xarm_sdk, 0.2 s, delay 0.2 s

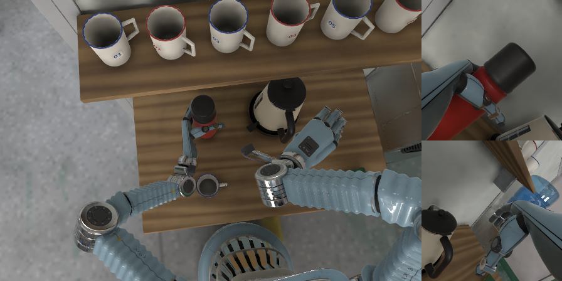R 470 -145 341, 11 -13 -99, 59 -79 17, 108, tips 17 26 127, 25 153 127, 6 152 127, -12 153 122, -27 151 107. L 609 87 163, 32 -95 -4, -95 -32 0, 56, tips 16 -43 130, 24 -115 127, 6 -116 127, -11 -121 123, -27 -149 107. Camera 302 127 1153, 22 -2 -98, -13 -99 0
right.set_servo_cartesian([469.7, -144.6, 341.5, 170.1, -0.4, 36.7])
right.set_gripper_position(850)
right.move_thumb(16.7, 26.0, 126.5)
right.move_index(25.3, 152.8, 127.4)
right.move_middle(6.4, 152.4, 127.2)
right.move_ring(-11.6, 152.9, 122.5)
right.move_little(-26.8, 151.1, 106.8)
left.set_servo_cartesian([609.0, 86.7, 163.3, -179.7, -87.5, -71.9])
left.set_gripper_position(440)
left.move_thumb(15.6, -42.8, 129.9)
left.move_index(24.4, -115.0, 127.0)
left.move_middle(6.1, -115.5, 127.4)
left.move_ring(-10.9, -121.1, 123.0)
left.move_little(-27.2, -149.4, 107.4)

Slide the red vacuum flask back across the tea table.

right.set_servo_cartesian([469.2, -144.4, 341.8, 170.0, -0.5, 36.6])
right.move_thumb(16.6, 26.0, 126.6)
right.move_index(25.3, 152.7, 127.5)
right.move_middle(6.3, 152.3, 126.9)
right.move_ring(-11.6, 153.1, 122.4)
right.move_little(-27.4, 153.6, 104.5)
left.set_servo_cartesian([608.9, 87.4, 163.2, -181.3, -87.0, -70.0])
left.set_gripper_position(326)
left.move_thumb(14.6, -53.4, 130.1)
left.move_index(23.9, -102.5, 125.1)
left.move_middle(6.2, -108.6, 125.8)
left.move_ring(-11.4, -117.1, 122.2)
left.move_little(-26.5, -147.0, 109.1)
